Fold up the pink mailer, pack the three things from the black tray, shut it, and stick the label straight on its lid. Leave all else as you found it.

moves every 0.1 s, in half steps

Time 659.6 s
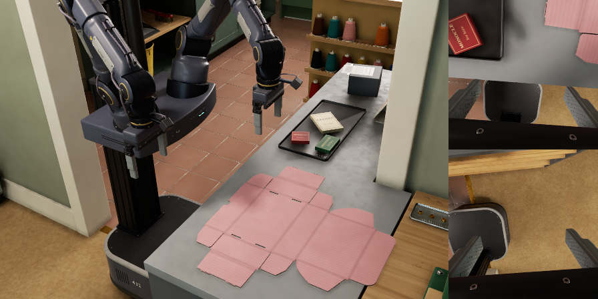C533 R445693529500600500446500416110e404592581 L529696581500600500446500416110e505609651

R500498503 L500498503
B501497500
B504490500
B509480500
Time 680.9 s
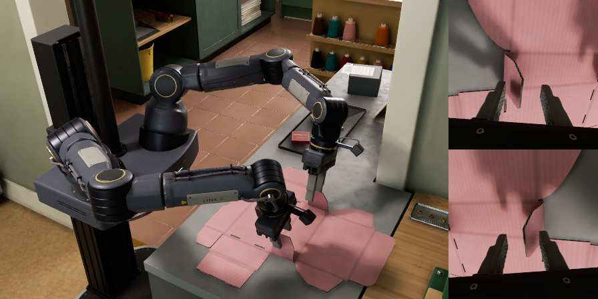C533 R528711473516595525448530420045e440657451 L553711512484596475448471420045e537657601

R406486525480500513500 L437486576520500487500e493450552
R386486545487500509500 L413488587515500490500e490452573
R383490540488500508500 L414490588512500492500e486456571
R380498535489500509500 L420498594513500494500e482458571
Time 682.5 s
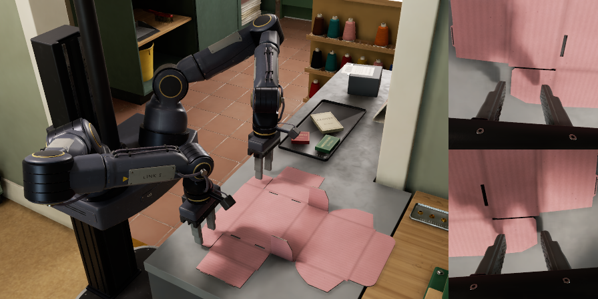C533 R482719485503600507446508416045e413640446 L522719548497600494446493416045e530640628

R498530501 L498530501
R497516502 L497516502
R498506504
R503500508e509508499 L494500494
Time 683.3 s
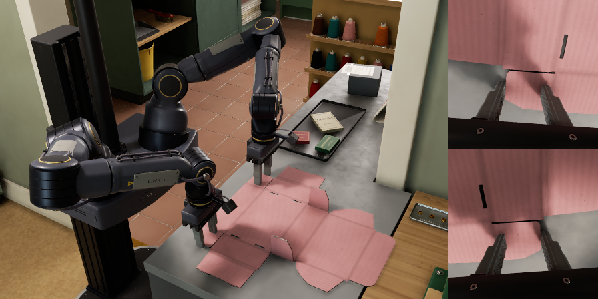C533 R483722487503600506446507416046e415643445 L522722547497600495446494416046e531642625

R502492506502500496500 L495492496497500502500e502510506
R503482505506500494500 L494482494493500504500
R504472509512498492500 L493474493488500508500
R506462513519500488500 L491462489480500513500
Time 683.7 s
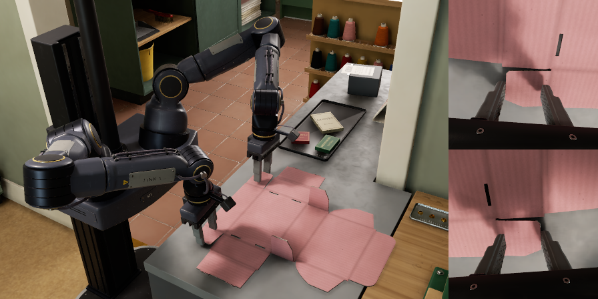C533 R483718487506599510446512417046e413642445 L521719547494599491447489416047e531642627

R509456518529500482500 L487456484471500518500
R512452523539500475500e438540481 L483452478460500526500
R517452530549500469500 L480452472451502531500e493564574
R520456535554500465500 L476454466445502533500e494584568
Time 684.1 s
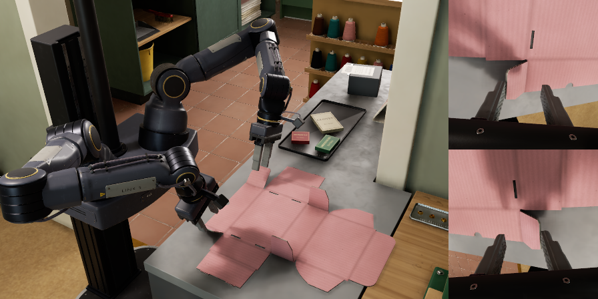C533 R485708490523591536450542424046e401648442 L519708544477591465451458424046e528647640

R523464540552500466500 L472462461447500532500e496594553
R527474542549500469500 L472476456451500531500
R529486545542500473500 L471488455458500527500
R527506542529500482500 L473508458471500518500
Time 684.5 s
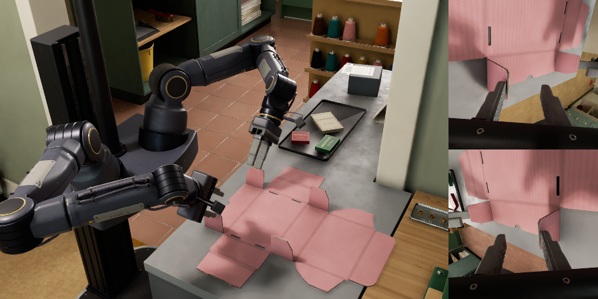C533 R490703498538570560462571441045e393665440 L514704535462571440462429440045e528664648

R523522540 L474522460
R517526534498500501500 L476526470500500500500
R514532529490500506500e542486499 L479534475509500492500e517488463
R510538520482500509500e544478502 L487538484516500487500e518476458
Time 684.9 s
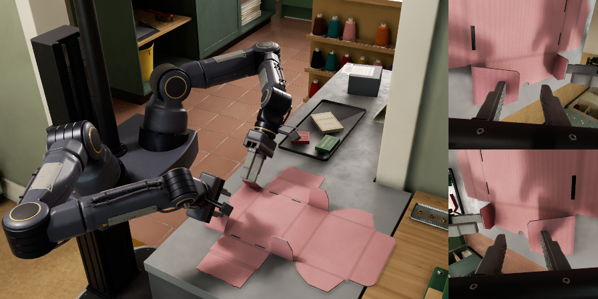C533 R494710505537572559461570440045e399667439 L510710529463572442461431440045e531667643

R505540511480500510495e543470503 L494538490519500488495e515468460
R500534504481500512500e538466504 L496534498519498488500e510468460
R498528501483500511500e535472506 L498528501517498489500
R497516499490500506500 L499516503510500494500
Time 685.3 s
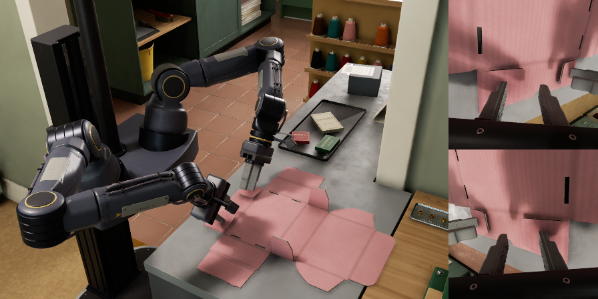C533 R495716506532581549456559432040e407661440 L510716528469581451456442431040e533661635

R498502501495500503500 L498504501505500497500
R498480501495500503500 L497482499505500497500
R500456504493500504505 L496458498507500496505
R503434508492500505500 L494434494508500495500
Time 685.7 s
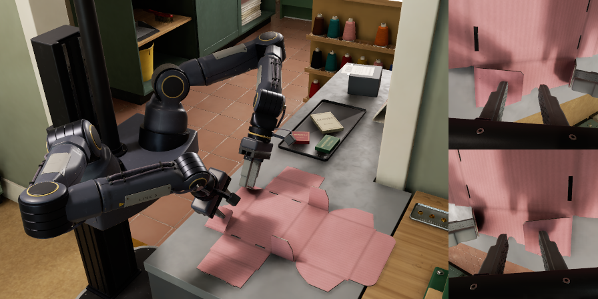C533 R495711506529584546455555430040e409656441 L509712528471584454455446429040e533656633

R504432509490500506500e521446515 L494432494510500494500e495448474
R502452506e516466511 L494452494
R499480503497500502500e508488505 L496480498
hold
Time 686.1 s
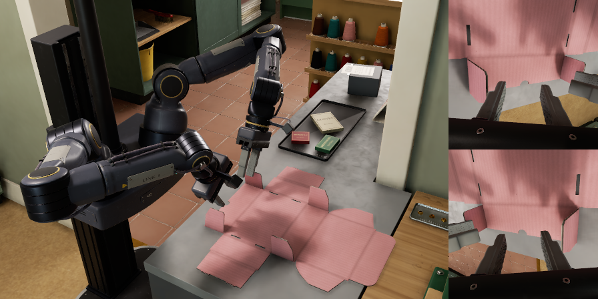C533 R496703507527586542453550427045e412648443 L509704527473587458454450427045e532648629

hold
hold
hold
hold
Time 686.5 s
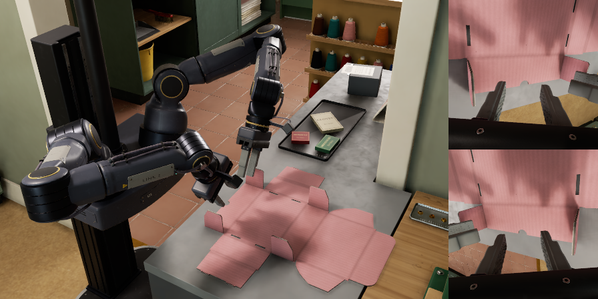C533 R496703507527586542453550427045e412648443 L509704527473587458454450427045e532649629

hold
R498498501497494499527 L502498499500506496540
R494490494485466495500 L516494485495532484540
R488480489471436492500e533496507 L534492468490560473540
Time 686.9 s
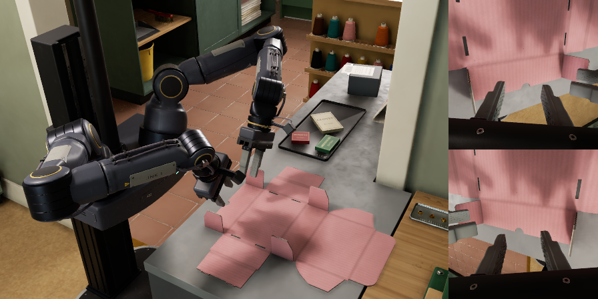C533 R495702506523589540466546418045e413648443 L511703525473587459440452436055e533649628

R485480484464418492500e540492510 L545498459488576467540
R481484479461414492500e538492511 L548508460486580464540
R478490476461414492500e528488510 L548520464486580464534
R477494475459414491500e524486511 L548526467486582464500
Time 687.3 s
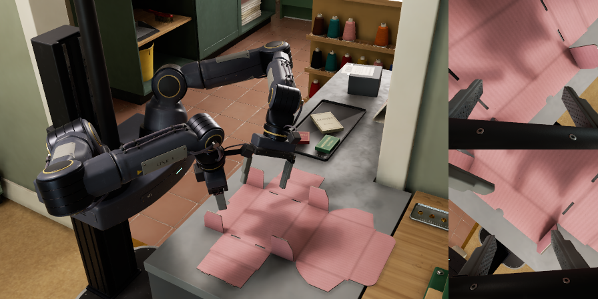C533 R491700501508597524524522405072e419646445 L521706517474590466407467485110e537657616

R477500475459414491500e518486510 L545534471488580463500
R478506476461416492500e512488507 L540540474485578462500
R480512480461414492500e510492505 L532550479485580462500
R484522482464420492500e509500503 L522556486487576465500
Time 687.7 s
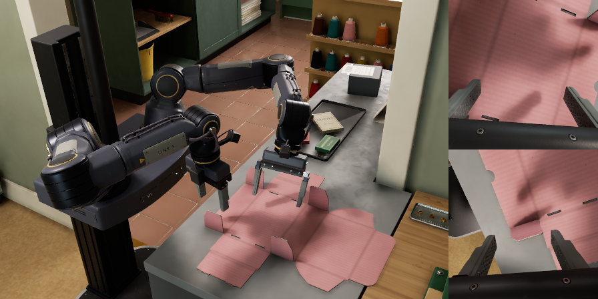C533 R487701496507600501575495434072e422644447 L529715512480593471409493541110e538664608

R491538489476448496500e509512499 L512548492492550477500
R495552496e508524495 L503534498
R498560501499498498500e510532494 L501528502
R499558503e507530493 L498526501
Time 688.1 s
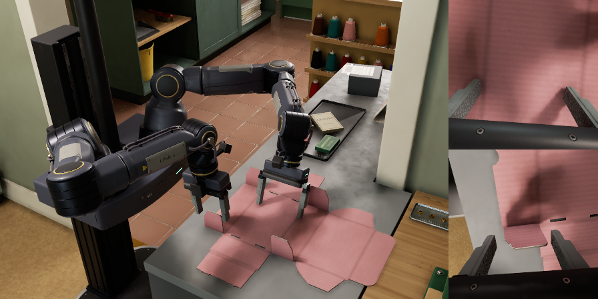C533 R487712495509599495584490447072e424648446 L530721511482594471416500554110e538668606

R507538496e507524496 L498524501
R515514490
R517488489
R517472489
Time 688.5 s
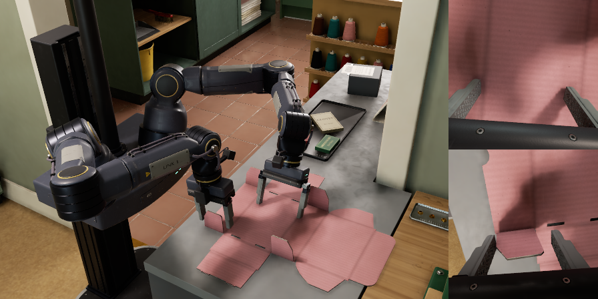C533 R489714494509599495584490446072e425651446 L530721511481594471416500554110e538669606

R522460486
R532456479
R544460472e514492507 L497524502
R550468468e520498509
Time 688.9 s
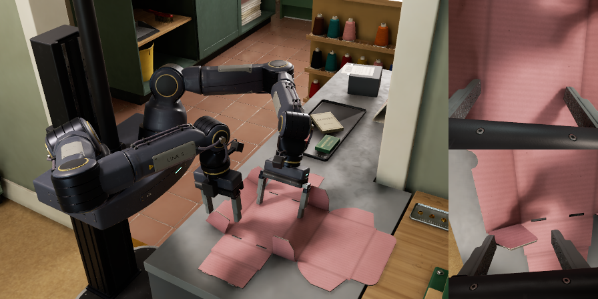C533 R495706490508600496584491446073e426647447 L530721511482594471415500553110e538669606

R556482464e524504508
R556494464e527508509
R551506465
R536508475497500495500
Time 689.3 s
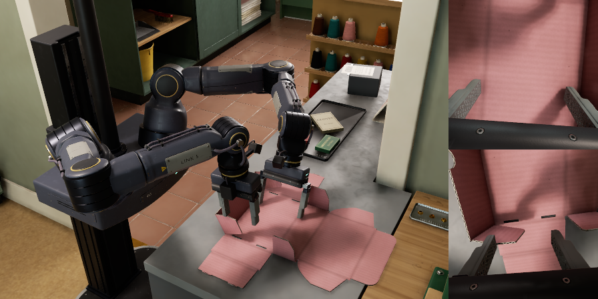C533 R505704483508600496584491446072e431648449 L530721511482594471415500553110e538669606

R484490508488500481500
R432472549477500465500e434456490
R408488583472500456500e443454496
R425520601473500458500e498466511
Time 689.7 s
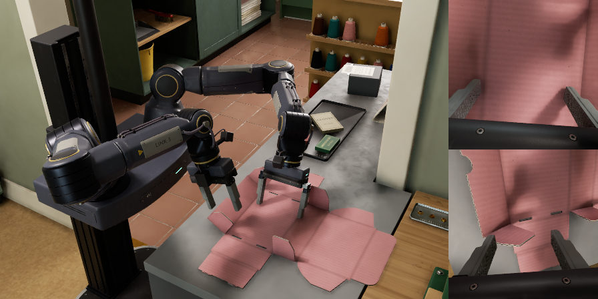C533 R493702494530594481579465449072e423642448 L530721511482594471415500553110e538669606

R475552597479500468500e568494528
R521562584487500480500e609520540
R559540543e586528530
R574512505503500505500e546522516
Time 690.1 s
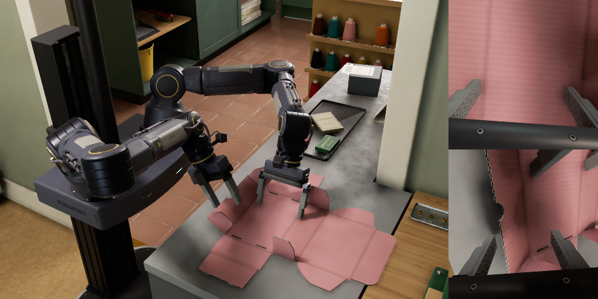C533 R499712507541587474573451453072e439644454 L530721511482594470415500553110e538669606

R567496478513500520500e513516501
R554500473523500533500e507524496
R537516476529500541500e515538497
R526534481531500544500e528550503
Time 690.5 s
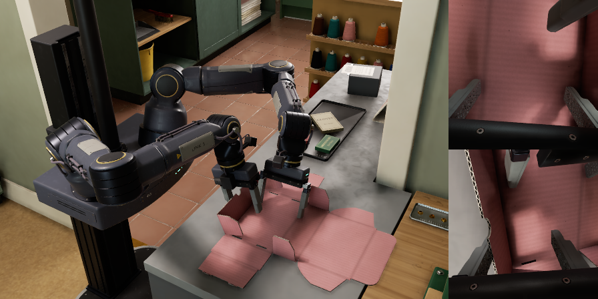C533 R509714503518598489582479447072e442649454 L531721511482594471415500553110e538669606

R515542490526500540500e529552505
R510544494522500534500
R503542498513500520500
R501538497506500510500
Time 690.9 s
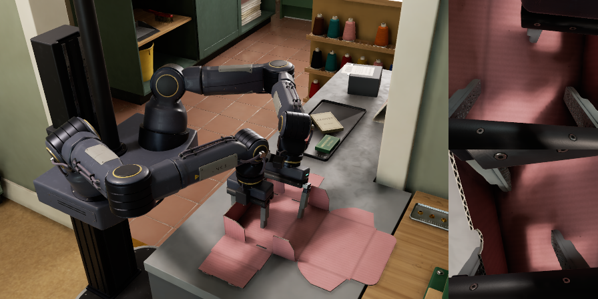C533 R510722502498600501584503446072e448658456 L531721511482594471415500553110e538668606

R499526498
R499526498502500503500
hold
hold
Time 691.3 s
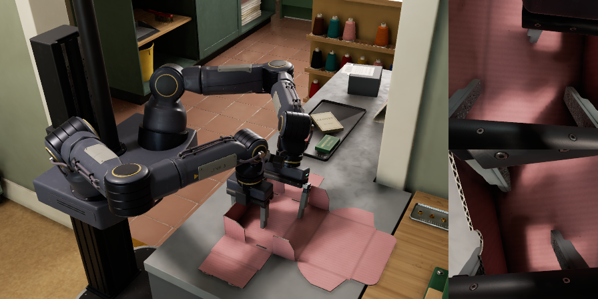C533 R510722502499600501584501446071e448658456 L531721511482594471415500553110e538669606

L497502502502502499480
L503484498503502498462
L534472486513502494500
L569468474523500492500e491468423
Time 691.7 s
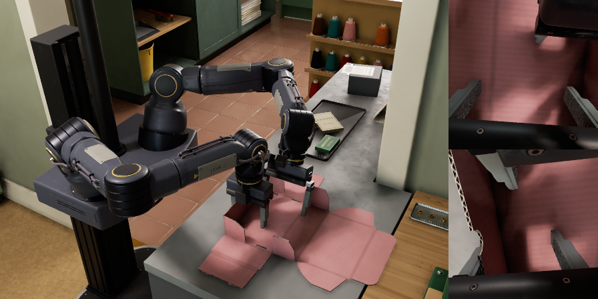C533 R510722502499600500584501446071e448658456 L535717509484596477416499554106e538666603

L590478480532500491500
L591490501532500491500
R497524499 L587494527534500490500
L574498548531500489500
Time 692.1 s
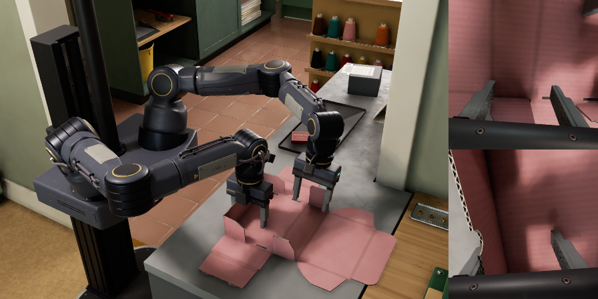C533 R510722502499600500584501446071e448658456 L552716511489599499416491553072e534660586

L540498543522500493500
L505496526e501496509
L487486513e503496515
L481476512e503488515
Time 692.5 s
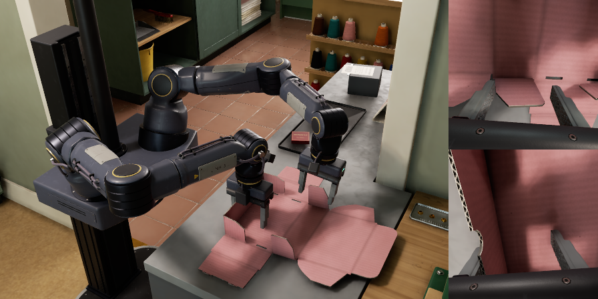C533 R510722502499600500584501446071e448658456 L555714516492600505415491552073e534658586

L472466516e502482522
L462460522501500502500
L452466529
L445474533
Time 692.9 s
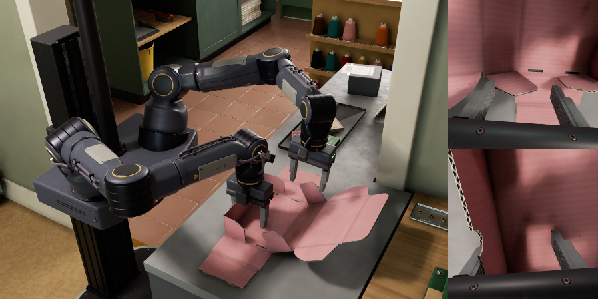C533 R510722502499600501584501446071e448658456 L548706519494600504415492552073e535653592

L442488535
L443498534502500503489e505498537
L450508530
L460514523498500501500
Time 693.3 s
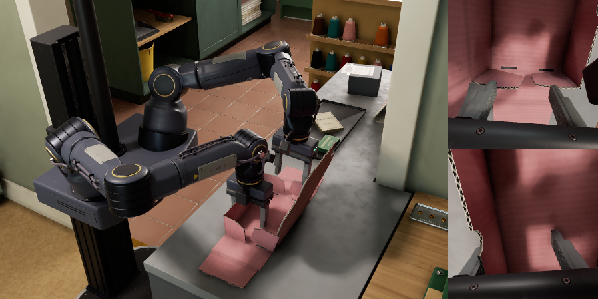C533 R510722502499600501584501446071e448658456 L538705525494600505415492552062e535651600

L470516517497500499500
L480516513497500495500
L487516509495500492500
L493516504495500492500
